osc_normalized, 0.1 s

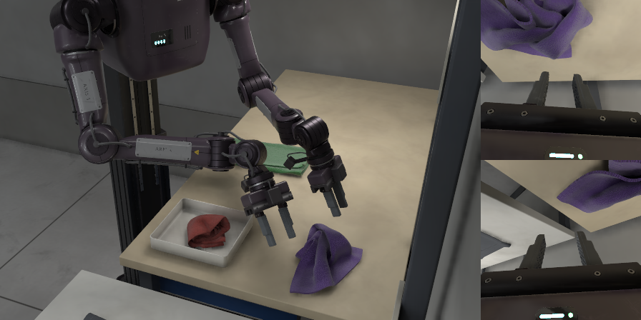R 587 -29 932, 64 -9 -77, 13 99 0, 46. L 595 166 932, 41 14 -90, -32 95 0, 35. Base. Camera 1305 -766 1737, -66 56 -50, 65 76 0

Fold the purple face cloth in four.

[0.024, 0.006, -0.050, 0.000, -0.013, 0.000, 0.17, 0.030, 0.056, -0.031, 0.000, 0.000, 0.000, 0.37, 0.000, 0.000, 0.000]
